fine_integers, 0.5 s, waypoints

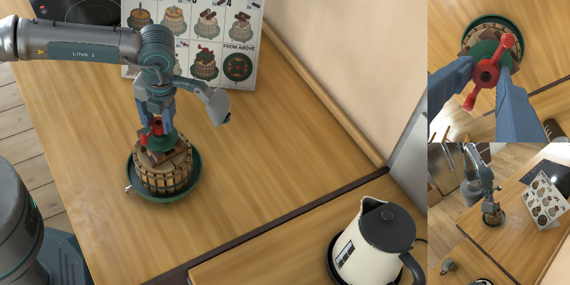R 587 -86 227, 1 1 -100, 83 -56 0, 36. Base. Camera 520 -807 1166, 14 56 -81, 97 -24 1
58682,-8606,22692,-27688,-14702,-177,3626,0,0,0

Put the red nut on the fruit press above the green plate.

58345,-9141,23292,-29418,-10921,28,2660,18,-109,1
